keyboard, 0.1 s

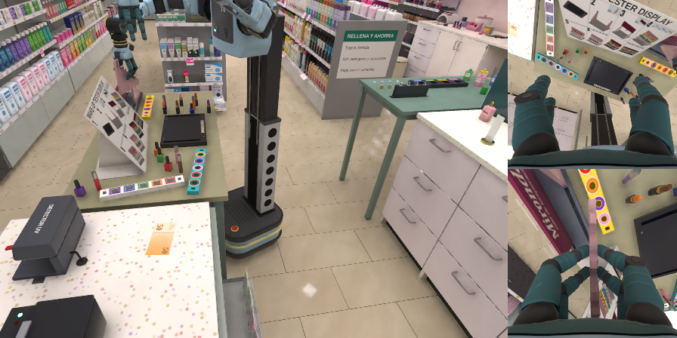R -595 486 1430, -1 100 -1, 98 0 -21, 3, tips 19 -8 130, 19 11 131, -19 10 131, -19 -9 130. L -410 228 1115, 0 100 0, -52 0 85, 112, tips 19 66 131, 19 -66 131, -19 -66 131, -19 66 131. Base. Camera 1610, 2 58 81, 100 -3 0

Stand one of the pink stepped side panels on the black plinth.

R> d17 f1 s15 e4 x3
